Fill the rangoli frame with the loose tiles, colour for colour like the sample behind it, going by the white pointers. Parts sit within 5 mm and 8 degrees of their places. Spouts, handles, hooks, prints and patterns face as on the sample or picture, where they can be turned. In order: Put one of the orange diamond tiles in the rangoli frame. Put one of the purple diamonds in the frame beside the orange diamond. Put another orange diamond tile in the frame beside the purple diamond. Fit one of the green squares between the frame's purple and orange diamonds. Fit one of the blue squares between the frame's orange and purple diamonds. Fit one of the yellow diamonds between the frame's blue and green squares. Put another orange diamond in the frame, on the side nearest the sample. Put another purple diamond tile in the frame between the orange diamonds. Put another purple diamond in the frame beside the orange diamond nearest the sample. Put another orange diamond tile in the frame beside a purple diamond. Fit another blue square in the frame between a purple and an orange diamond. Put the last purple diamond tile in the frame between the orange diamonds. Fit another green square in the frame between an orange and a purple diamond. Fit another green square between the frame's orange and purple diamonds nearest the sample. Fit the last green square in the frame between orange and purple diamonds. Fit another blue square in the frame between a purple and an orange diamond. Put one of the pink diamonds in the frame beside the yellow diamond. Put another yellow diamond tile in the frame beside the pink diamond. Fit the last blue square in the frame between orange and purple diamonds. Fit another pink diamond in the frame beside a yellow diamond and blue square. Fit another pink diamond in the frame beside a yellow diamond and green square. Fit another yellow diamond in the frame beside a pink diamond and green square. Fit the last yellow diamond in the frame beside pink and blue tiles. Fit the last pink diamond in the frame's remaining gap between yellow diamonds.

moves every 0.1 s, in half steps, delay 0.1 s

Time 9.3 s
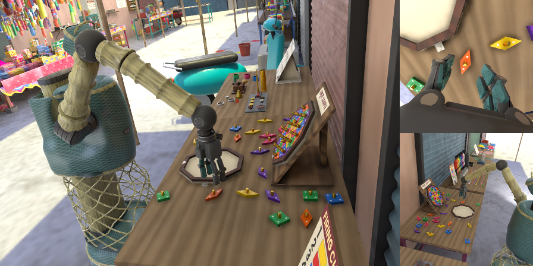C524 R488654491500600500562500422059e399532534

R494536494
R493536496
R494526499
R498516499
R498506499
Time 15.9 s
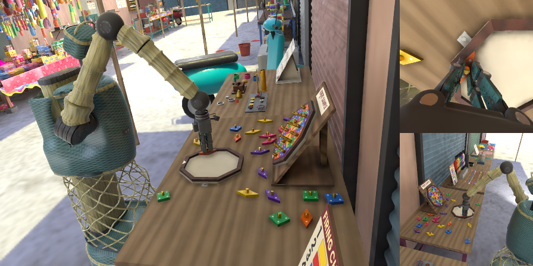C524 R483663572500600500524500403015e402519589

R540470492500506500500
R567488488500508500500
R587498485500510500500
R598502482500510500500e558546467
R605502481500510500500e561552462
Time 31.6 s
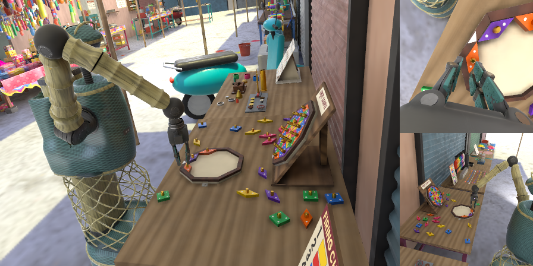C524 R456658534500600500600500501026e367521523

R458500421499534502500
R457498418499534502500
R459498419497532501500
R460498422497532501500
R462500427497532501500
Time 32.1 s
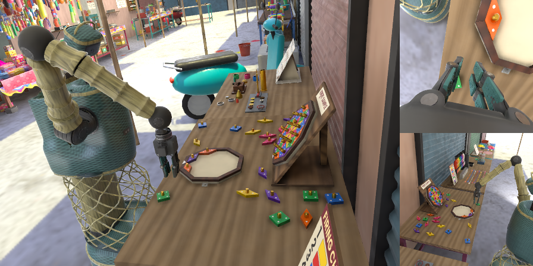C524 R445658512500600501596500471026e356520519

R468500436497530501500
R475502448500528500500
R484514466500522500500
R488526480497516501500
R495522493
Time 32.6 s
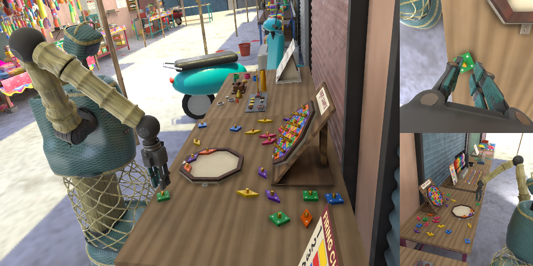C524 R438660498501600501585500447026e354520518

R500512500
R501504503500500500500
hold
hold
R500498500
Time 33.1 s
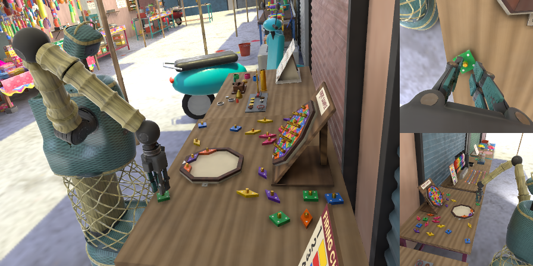C524 R437663498500600500584500446026e355521518

hold
hold
R499500506
R498498512
R500498509500498500500
hold
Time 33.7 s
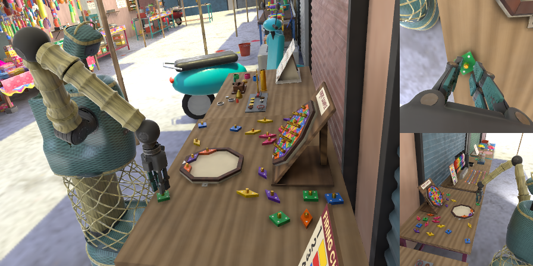C524 R437662499500600500584500446026e355520518

R500500500
hold
hold
hold
R502500496500502500500
R502500492
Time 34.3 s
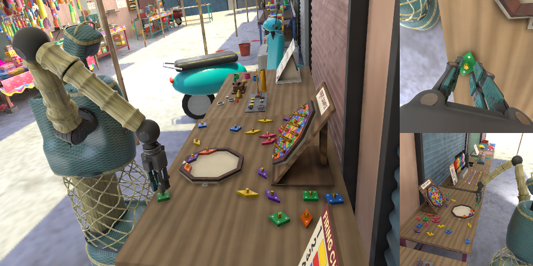C524 R437663499500600500584500446026e355520518

R501500494
hold
hold
hold
hold
R499500506
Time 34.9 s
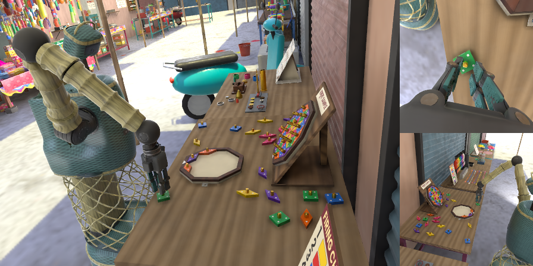C524 R437663498500600500584500446026e355521518

R499500511
R500498509
hold
hold
hold
R500500496
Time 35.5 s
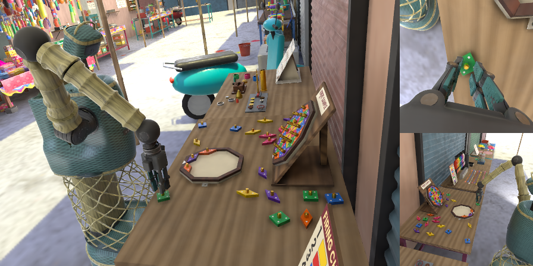C524 R437663499500600500584500446026e356520518

R501500489499500502500
hold
hold
hold
hold
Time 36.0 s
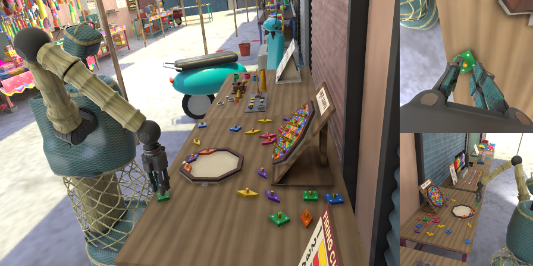C524 R437663498499600500584501446026e356521518

hold
R499500506
R498498512
R499498511499500497500
hold
hold
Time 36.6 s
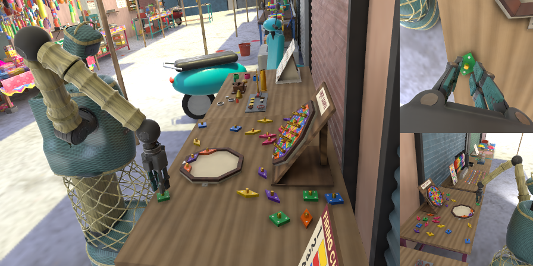C524 R437663500501600500584499446026e356520519

R500516500
R501530503499498502500
R501528503
R501518503
R499508502
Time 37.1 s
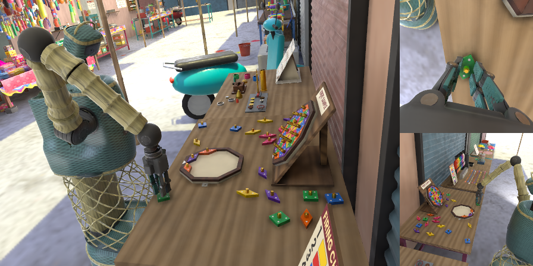C524 R437668500500600499584500446026e360522518

hold
hold
R500498500500500500474
hold
hold
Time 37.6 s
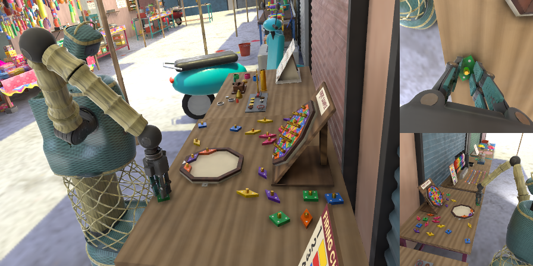C524 R437668500500600499584500446016e360522518

hold
hold
hold
R499488502
R501470503
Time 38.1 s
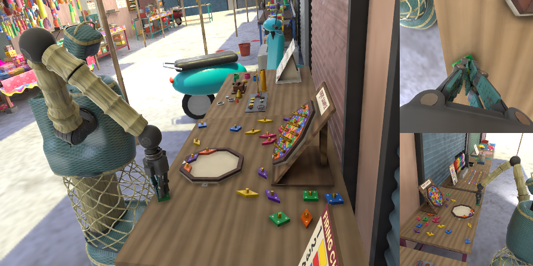C524 R437668500500600499584500446006e359521518

R506456510500498500500
R515450524502494501500
R527456544502490501500
R539470564500488500500
R546484579500486500500
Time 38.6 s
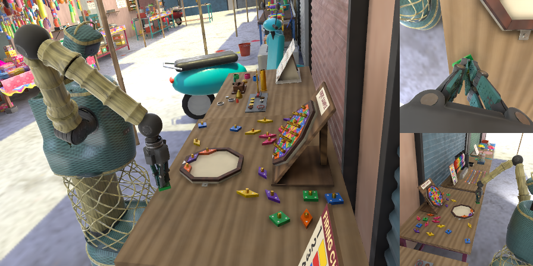C524 R441657507500600500587500451006e357517524

R551494588500484500500
R552500589501484498500
R554500590503486499500
R553500592503486499500
R553502592501484498500
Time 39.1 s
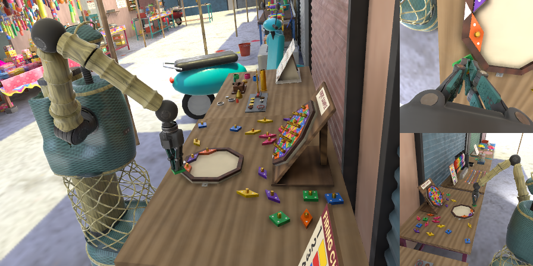C524 R455656531499600499593500464006e370517533

R550502585501484498500
R545502574503486499500
R532510555503488499500
R520522535500492500500
R511524517500496500500
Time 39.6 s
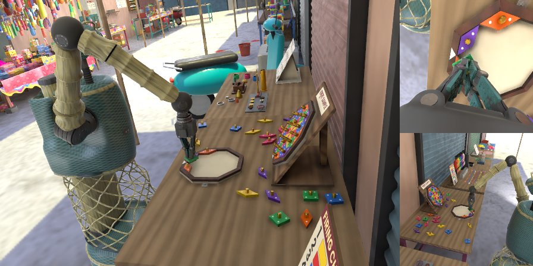C524 R466658550500600500597500476006e382518540

R503520506
R500514500
R498508499
hold
hold
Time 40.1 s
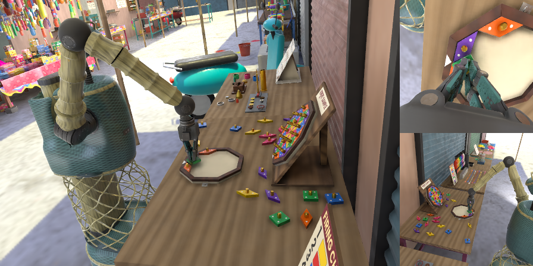C524 R467662551500600500597500477006e385520540

hold
R500506500501502498500
R500510500501504498500
R497512501500504500500
R496512503
R496512503
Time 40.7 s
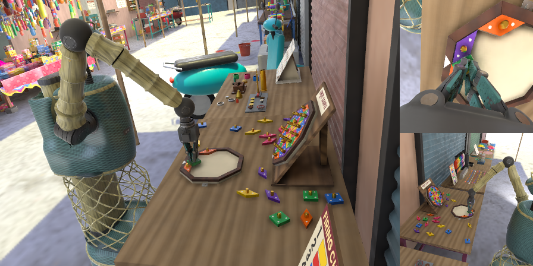C524 R467664551500600500597500475006e386520541

R496510503500500500510
R499506502500500500509
hold
hold
R500494500
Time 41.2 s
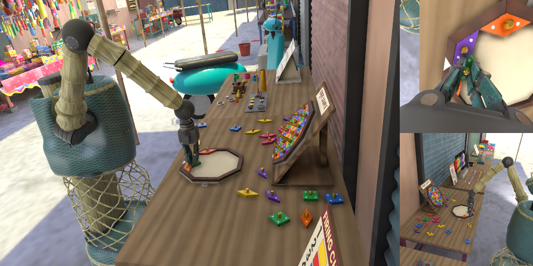C524 R467666551500600500597500475015e387521541

R499478502
R501462503500500500511
R509462516500508500500
R522472532500516500500
R536486551500524500500
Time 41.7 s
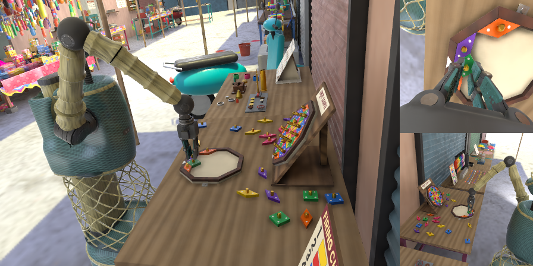C524 R468659554500600500596500471026e384518544

R545496565500530500500
R550500576500532500500
R556500582500532500500
R557500585500530500500
R555502584500530500500
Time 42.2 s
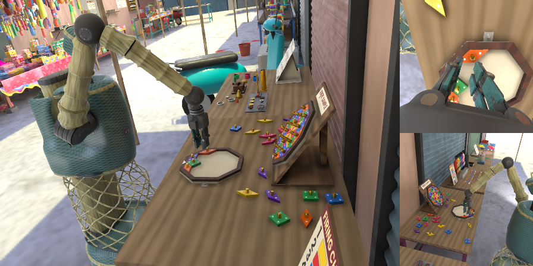C524 R481658573500600500584500445026e397519564

R555502584500532500500
R555500584500532500500
R555500584501530498500
R555500584501530498500
R556500582500532500500
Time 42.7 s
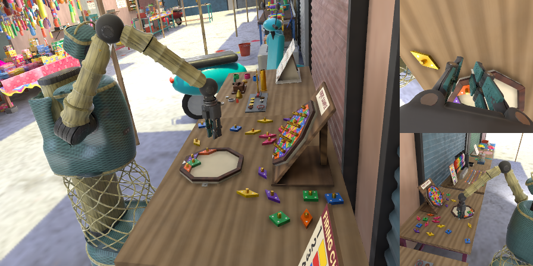C524 R497658596500600500564500423026e408524586

R555500584500532500500e538530539
R555502584501530498500e541534504
R554500577501532498500e543540491
R554500578501532498500e544544489
R552500577500530500500e544544489
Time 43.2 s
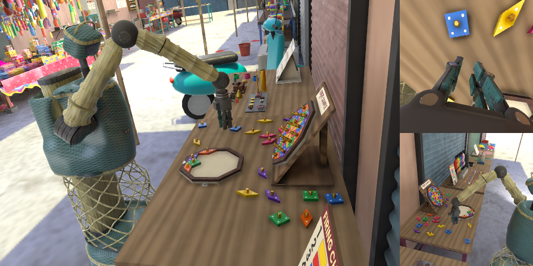C524 R512658618500600499538499407026e420534591

R543500564500530500500e540542492
R535502550503528499500e532536492
R522512535503522499500e526532489
R512522520500514500500e520524497
R507520508500508500500
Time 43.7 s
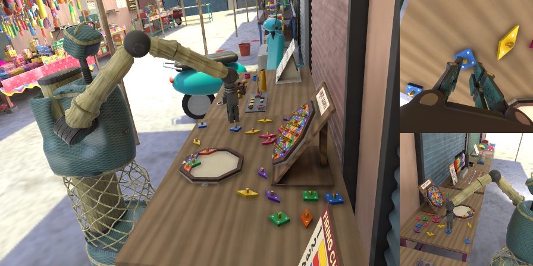C524 R522659632500600500514500401026e428544590

R501512503
R498504499501500498500
hold
hold
hold
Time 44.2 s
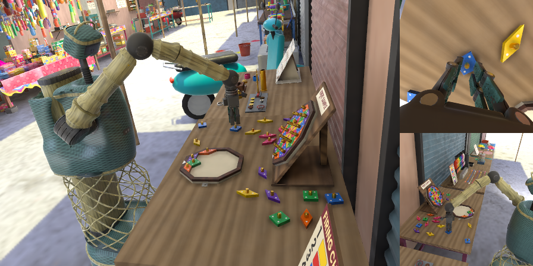C524 R522662633500600500512500401026e429545590

R501514498500498500500
R503530499
R502530501
R500518500
hold
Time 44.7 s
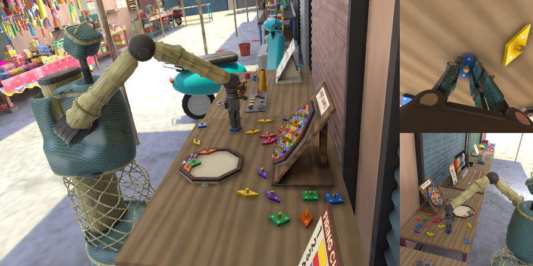C524 R523667633500600500513500401026e431547591

hold
R500500500500500500474
hold
hold
hold
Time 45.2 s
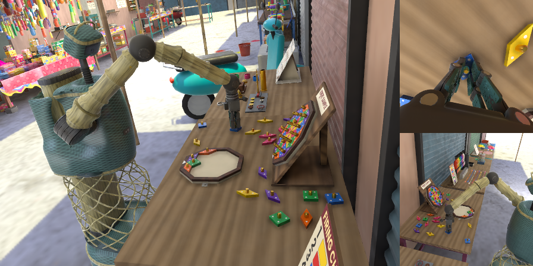C524 R523668633500600500513500401007e431547591

R500496500
R500480500
R498462499
R490452485500510500500
R478452468500520500500
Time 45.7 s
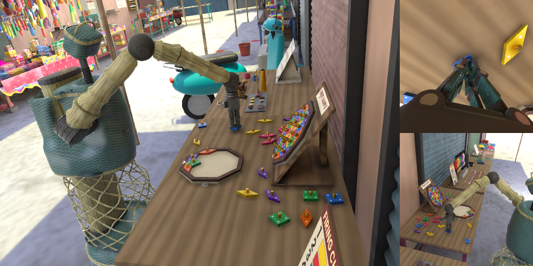C524 R522662632500600500512500401006e428543590

R466464448500528500500
R455480431499534502500
R448492418499538502500e457456470
R443496415499538502500e455458469
R442498413497538501500e456460472
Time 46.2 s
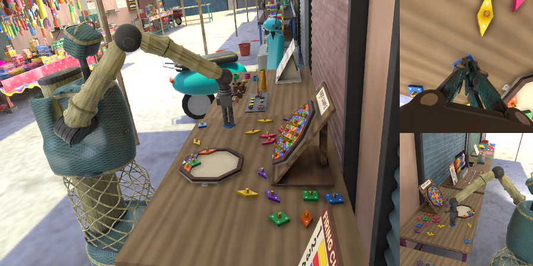C524 R511656615501600500481501402006e416531583

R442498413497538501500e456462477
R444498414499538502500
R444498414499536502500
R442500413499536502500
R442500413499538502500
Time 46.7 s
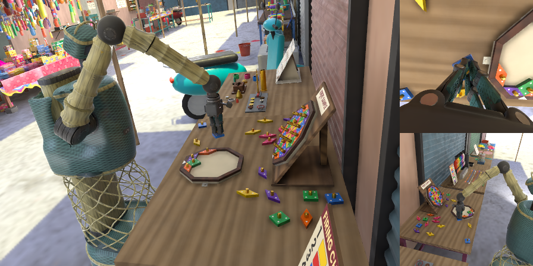C524 R495656591500600500448500415006e404521576

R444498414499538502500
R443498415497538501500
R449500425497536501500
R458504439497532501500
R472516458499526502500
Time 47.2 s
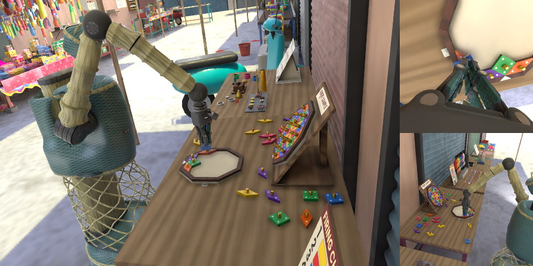C524 R480656569500600500422500438000e394515572

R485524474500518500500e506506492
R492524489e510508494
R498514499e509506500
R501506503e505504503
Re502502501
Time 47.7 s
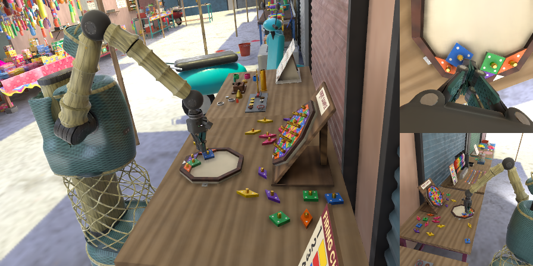C524 R477661564500600500415500447000e396517571

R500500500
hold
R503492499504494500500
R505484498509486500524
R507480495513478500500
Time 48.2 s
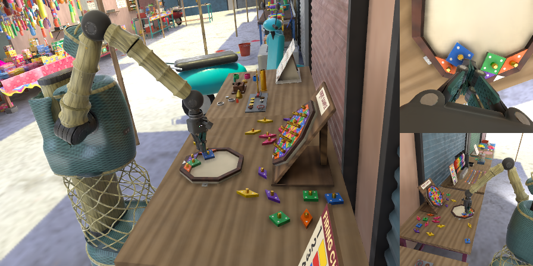C524 R477660564500600502417501444000e395517567

R511478492518472500500
R517484493521468500500
R519496490521468500500
R519506490520470501500
R518512492518472500500
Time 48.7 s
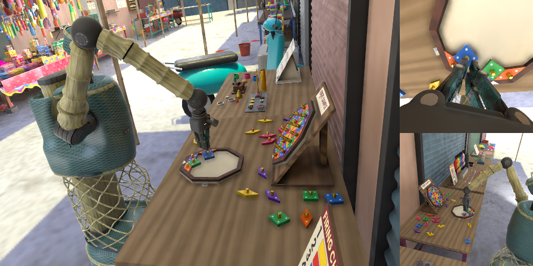C524 R481656562497598518435512425024e393524542

R515514492513478500500
R510514494511484501500
R505508498507490499500
R503504499
hold
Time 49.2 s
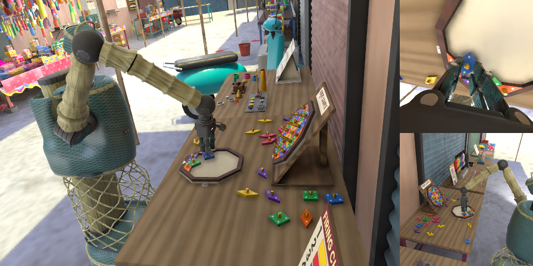C524 R484660560493596528448520417024e396531532

hold
hold
R500498500
hold
R501498503
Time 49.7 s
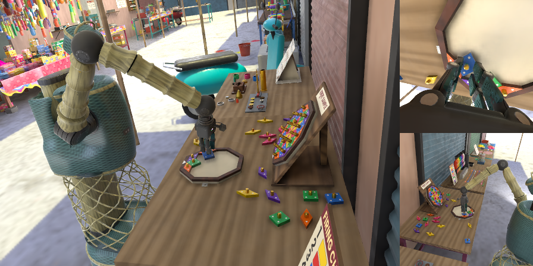C524 R484659560493596528448520417024e396531532

R499498502
hold
hold
hold
R500512504
R498524508499500497500
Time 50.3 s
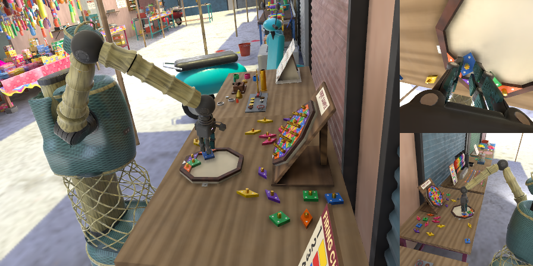C524 R484659560493596528448520417024e396531532

R496524507
R497516505501500498500
R498508504
R499506502
hold
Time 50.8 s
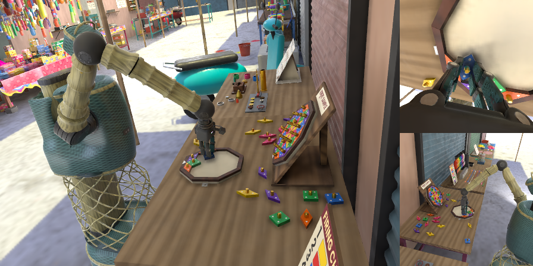C524 R484664562494596528449521417024e398533532

R500500500500500500476
hold
hold
hold
hold
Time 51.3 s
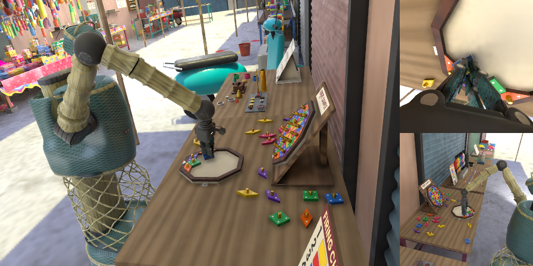C524 R484665562494596528449521417006e398533532

hold
R500488500
R500478500498500499500
R498476499496506500500
R497480501491514500500
R494482503488520501500
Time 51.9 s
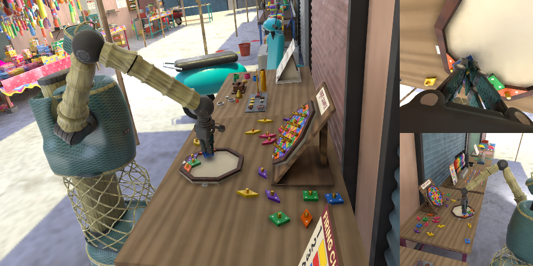C524 R484661561495596526446519418006e395529536

R490482506484524500500e490464561
R488486505483526502500e493464569
R488494505483526502500
R487502507484526500500
R485508508484526500500
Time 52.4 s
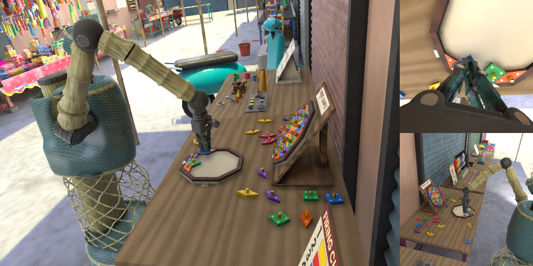C524 R481658562499599513428508431006e394520554

R486510506484522500500
R486514506486520501500
R490514506490516502500
R492512502493512501500
hold
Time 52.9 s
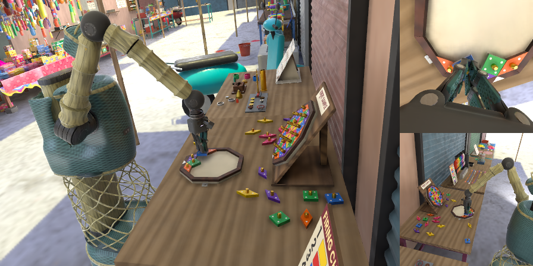C524 R477661564500600501416500446006e396517571

R499502502
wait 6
R499500502
hold
R500500500
hold
R500502500
